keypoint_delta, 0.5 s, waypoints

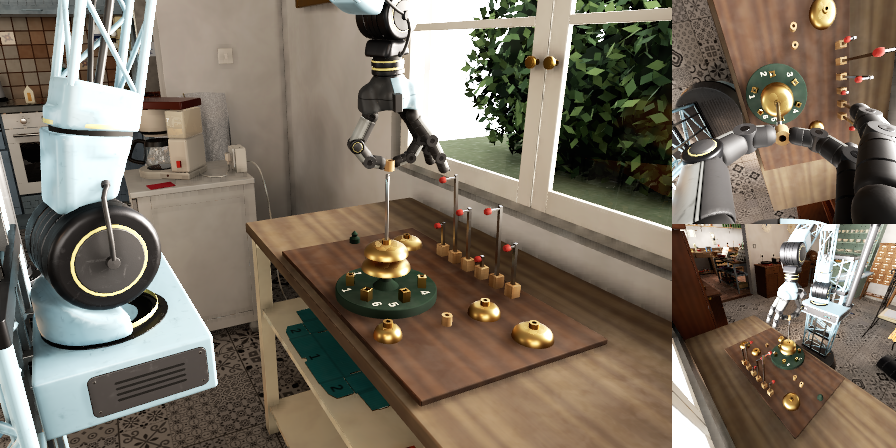R 103 236 1000, 5 99 10, 98 -7 19, 12, tips 0 -21 157, 30 95 177, 0 15 159, -30 99 175. Base. Camera 529, -1 33 94, 100 2 0

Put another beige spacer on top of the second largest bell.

R497511503511499502487501497t500512494i500501499m500482491r500500500 B500500500
